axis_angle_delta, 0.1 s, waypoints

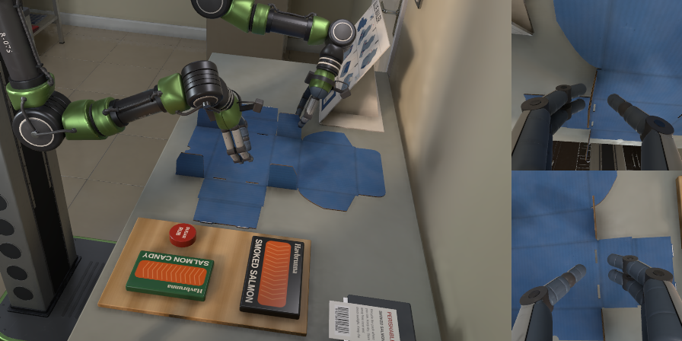R 539 -98 100, 39 6 -92, 1 -100 -6, 28, tips 0 -23 145, 12 22 147, -12 22 147. L 664 142 70, -31 0 -95, 0 -100 0, 28, tips 0 23 145, 12 -22 147, -12 -22 147. Base. Camera 642 -1070 757, -6 81 -59, 99 12 7

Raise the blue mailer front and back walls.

right position: -7.4 0.1 -0.1; rotation: -0.16 -0.99 -0.05 23.5; gripper: 2.8; thumb: 0.0 0.0 0.0; index: 0.0 -0.1 0.0; middle: 0.0 0.0 0.0
left position: -0.2 0.0 0.1; rotation: 0.24 -0.97 0.10 0.3; gripper: 2.8; thumb: 0.0 0.1 0.0; index: 0.0 -0.1 0.0; middle: 0.0 0.1 0.0
base: 0.0 0.0 0.0
